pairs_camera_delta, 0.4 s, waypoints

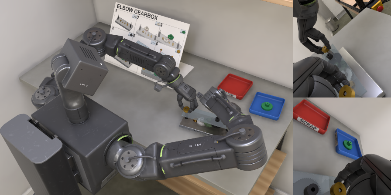R 312 90 1309, 7 73 68, 86 -39 33, 17, tips 15 25 104, 21 55 106, 4 55 105, -8 36 47, -18 35 42. L 160 44 1374, 7 72 69, -87 -29 40, 18, tips 14 -23 104, 21 -54 105, 5 -54 105, -9 -36 47, -18 -35 43. Base. Camera 1909, -8 -72 -69

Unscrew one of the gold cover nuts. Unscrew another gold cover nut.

R: position x=+2 y=+0 z=-3 rotation rx=-3.5 ry=-36.9 rz=-34.9 grip=-14 thumb thumb_x=+1 thumb_y=+20 thumb_z=-7 index index_x=-3 index_y=-12 index_z=-4 middle middle_x=+0 middle_y=-9 middle_z=-4 ring ring_x=+0 ring_y=+0 ring_z=+0 little little_x=+0 little_y=+0 little_z=+0 | L: position x=+0 y=+0 z=+0 rotation rx=-4.7 ry=-36.1 rz=-34.8 grip=-15 thumb thumb_x=+1 thumb_y=-19 thumb_z=-6 index index_x=-2 index_y=+9 index_z=-3 middle middle_x=+0 middle_y=+8 middle_z=-3 ring ring_x=+0 ring_y=+0 ring_z=+0 little little_x=+1 little_y=+1 little_z=+1 | base forward=+0 left=+0 turn_left=+0.0
